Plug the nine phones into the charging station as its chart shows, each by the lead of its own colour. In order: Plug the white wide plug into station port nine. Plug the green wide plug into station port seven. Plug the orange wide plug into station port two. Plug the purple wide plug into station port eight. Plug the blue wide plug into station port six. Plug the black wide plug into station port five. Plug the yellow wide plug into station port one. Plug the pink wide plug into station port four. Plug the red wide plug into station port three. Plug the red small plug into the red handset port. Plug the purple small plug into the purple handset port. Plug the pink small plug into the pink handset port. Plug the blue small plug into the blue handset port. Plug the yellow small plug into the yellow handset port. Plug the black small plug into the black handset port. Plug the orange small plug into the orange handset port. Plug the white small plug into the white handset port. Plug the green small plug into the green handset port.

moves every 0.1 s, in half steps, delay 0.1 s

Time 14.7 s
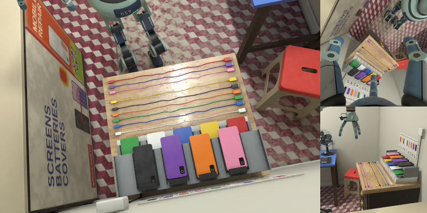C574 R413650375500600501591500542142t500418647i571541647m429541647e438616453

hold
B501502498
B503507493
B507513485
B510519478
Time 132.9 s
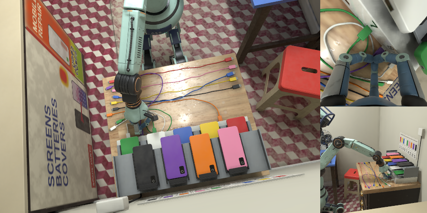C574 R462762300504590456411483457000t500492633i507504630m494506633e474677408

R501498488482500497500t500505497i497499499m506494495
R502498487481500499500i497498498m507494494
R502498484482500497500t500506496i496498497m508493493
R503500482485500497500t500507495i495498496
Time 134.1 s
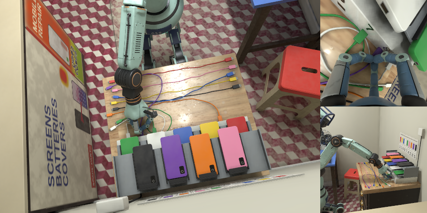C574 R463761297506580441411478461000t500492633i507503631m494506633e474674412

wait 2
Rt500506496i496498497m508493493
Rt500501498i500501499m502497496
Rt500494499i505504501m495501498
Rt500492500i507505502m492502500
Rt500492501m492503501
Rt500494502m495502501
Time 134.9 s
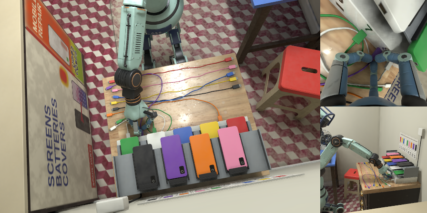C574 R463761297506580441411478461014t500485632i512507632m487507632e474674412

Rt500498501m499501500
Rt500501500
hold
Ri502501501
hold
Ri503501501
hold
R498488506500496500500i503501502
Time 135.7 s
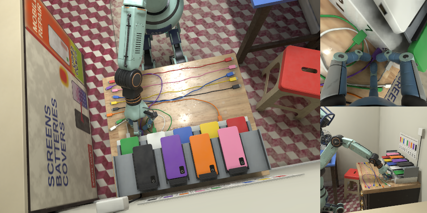C574 R463761297506580441411478461016t500484632i513508632m486508632e474674412

R497468518500492500500
R497456532503484500500i501500501
R498454545506472502500i499499499
R505462548505464503500
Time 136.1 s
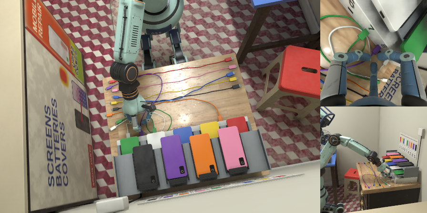C574 R462753304513581443417478449017t500484632i515508633m486508632e474670418

R521476542504462505500
R541488539504462505500
R554498534504462505500
R563502532503462507500
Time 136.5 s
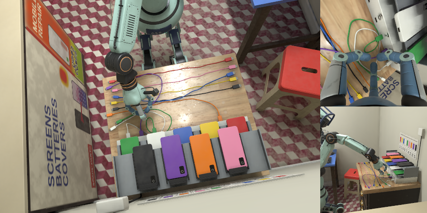C574 R471749312525583450435476428016t500484632i514508633m486508632e475667423

R564506531503462507500
R564504531503462507500
R565504529503464507500
R567506530501462506500
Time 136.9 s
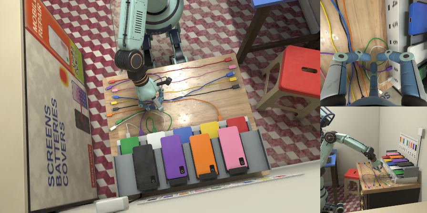C574 R486751320533585460460474412016t500484632i514508633m486508632e477666425

R564506531501462506500
R564504531503462507500
R564502531503462507500
R565504529501464506500
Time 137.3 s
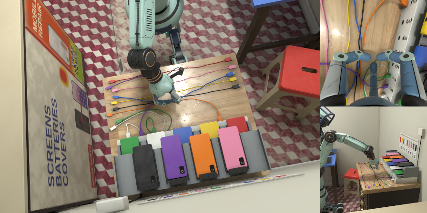C574 R500752327539588471488474404016t500484632i514508633m486508632e480666426

R565504529501464506500
R565504529503462507500
R564504531503462507500
R566506532501462506500
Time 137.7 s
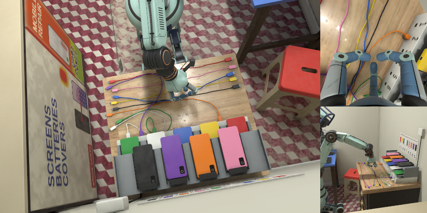C574 R514753334540590484517475405016t500484632i514508633m486508632e482666425

R567504530501464506500
R565504529503464507500
R565506529503462507500
R564504531501462506500
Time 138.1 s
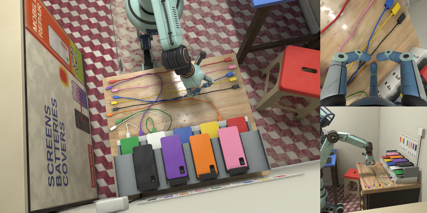C574 R529754341538592496545478413016t500484632i514508633m486508632e486667423

R564504531501464506500
R567504530503464507500
R567506530503464507500
R567506530501462506500
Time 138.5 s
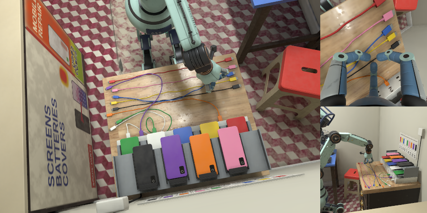C574 R544755348533594507568482429016t500484632i514508633m486508632e491670420

R562504530501464506500
R545502522502474504500
R522500511
hold
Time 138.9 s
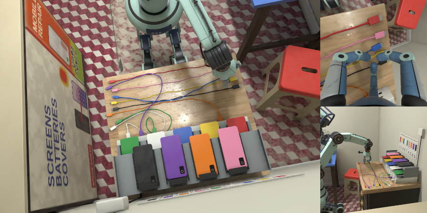C574 R553755353528595514581485443016t500484632i514508633m486508632e496672418

hold
hold
hold
R503518502500506500500
R505536506500512500500
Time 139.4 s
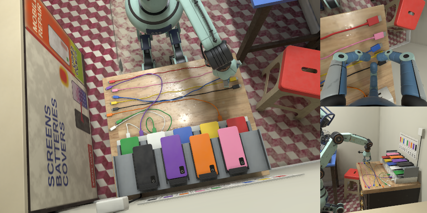C574 R553756353528595514580484443016t500484632i514508633m486508632e496672418

R507540507500514500500
R505538506500514500500
R502530504
R502520501
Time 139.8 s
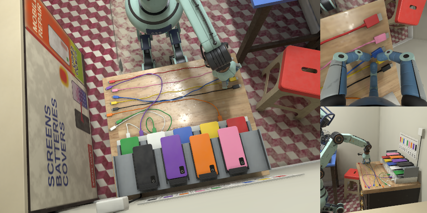C574 R555765354529595511575485435016t500484632i514508633m486508632e497673418

hold
R500510500500500500500
Rm499499501
Ri499500502
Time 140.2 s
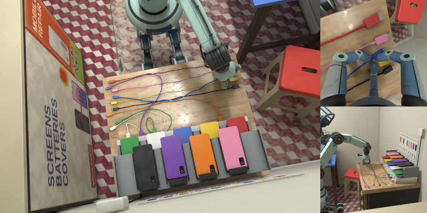C574 R555765354530595510574484435016t500485632i514508632m487508632e497672418

Rt500504501i496498501m503497501
Ri497498501
Rt500504501i496498501m503497501
Rt500504500m504497500
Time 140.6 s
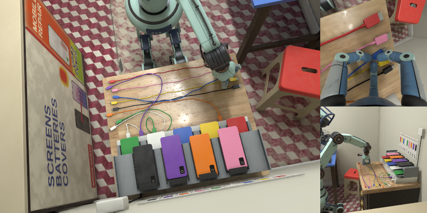C574 R555765354530595510574484435012t500487632i514508632m489507632e497672418

Rt500499500m504497500
Rt500499500i496498501m504497500
Rt500502499i498499500m502499499
Rt500505497i496498498m505497496
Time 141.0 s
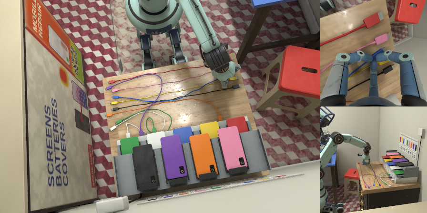C574 R555765354530595510574484435008t500488633i512507631m492505633e496672418

R502512501t500508495i493496495m508495493
Ri493496496
hold
Ri497499500
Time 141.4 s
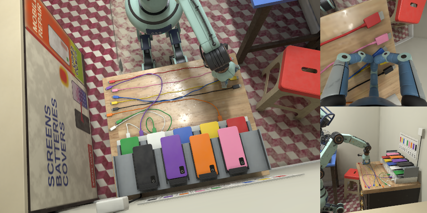C574 R554766354530595510574484435001t500491631i508504627m494505631e497673418

R503504500
R502496501
R502486501
R502466501
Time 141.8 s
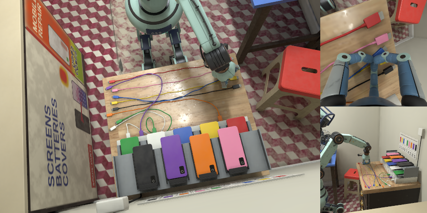C574 R554765354529595511574484435001t500491631i507504628m494505631e497673418

R500452500t500504498i499500500m505496496
R500448500
R500452500
R500472500i499500500m505495496
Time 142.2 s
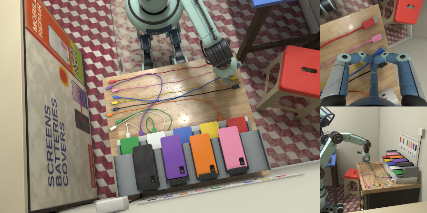C574 R555755354529595511574484435001t500491631i507504628m493506632e495670421

hold
R500500500
hold
hold
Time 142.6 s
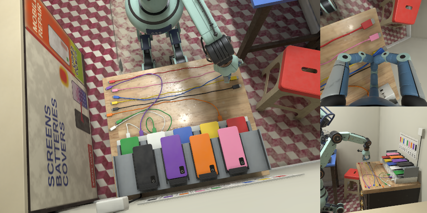C574 R555752354529595511574484435001t500491632i507504629m493505632e495670421

hold
R483480503500514500500
R467460506501528498500
R457448509500534497500
R453448508500536500500
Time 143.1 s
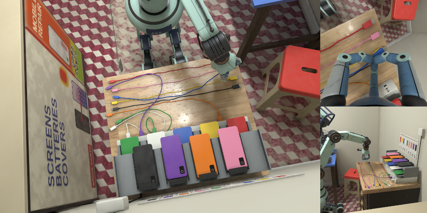C574 R550746355532595507564484425001t500491632i507504629m494505632e490666427

R453446508500536500500
R453446508501538498500
R453446508501538498500t500504498
R454448506500536500500i498499500m506495496
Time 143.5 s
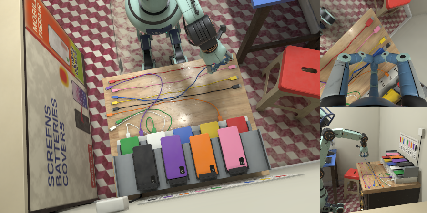C574 R541736356533594498543483412001t500491632i507504629m494505632e485662436

R454454502500536500500
R453462494501538498500
R452480478501538498500t500505497
R452500461500536500500
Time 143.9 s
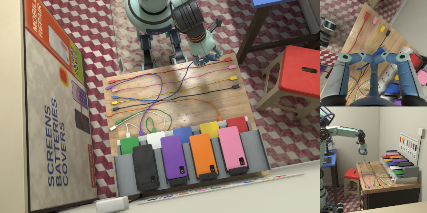C574 R530726356532594489516483403001t500491632i507504629m494505633e481659445

R451522441498538499500
R449538427498538499500i497499499m507494495
R448546421498536499500
R450548422498538499500t500506496i496498498m508494494
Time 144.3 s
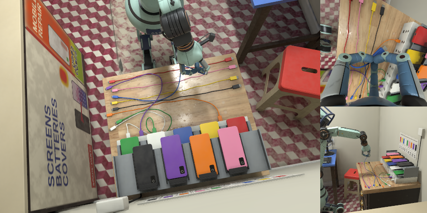C574 R518731342528594479484483403001t500492633i507504630m494505633e482661438

R453550425496538499500t500507495i495498497m509493492
R457554425496538499500t500508495
R466562431494538498500
R471568437494538498500
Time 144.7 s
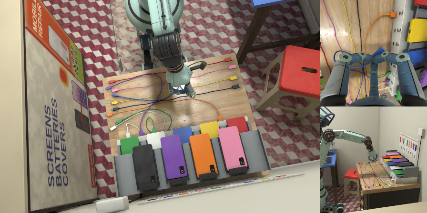C574 R507742325522593470457482412000t500492633i507504630m494506633e483665427

R468560448495536497500i495497497
R465550460495536497500
R459542471495538497500
R456536476498538496500
